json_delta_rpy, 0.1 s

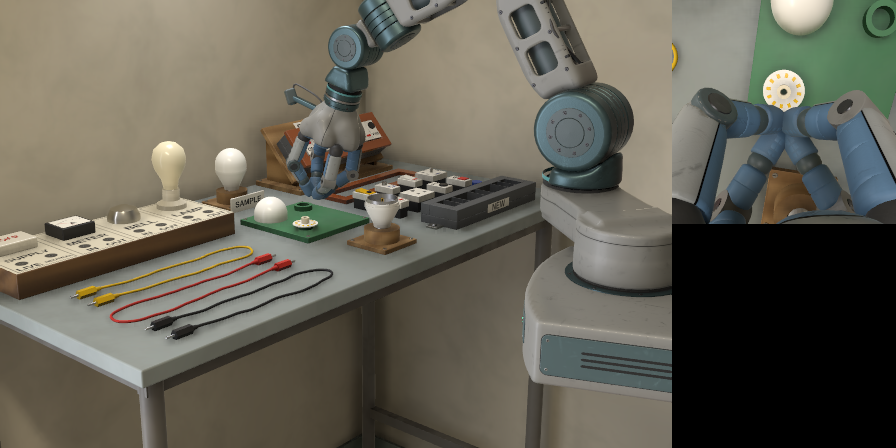R 590 -250 933, 30 -7 -95, -81 -55 -22, 3, tips 0 -12 153, 9 0 153, 0 11 153, -9 0 153. Camera -6 1264 1368, 33 -90 -29, -94 -35 -1

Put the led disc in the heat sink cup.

{"arm": {"position": {"x": 5.1, "y": -1.2, "z": -5.7}, "rotation": {"roll": 0.9, "pitch": 3.8, "yaw": 0.0}, "grip": 0.11}}
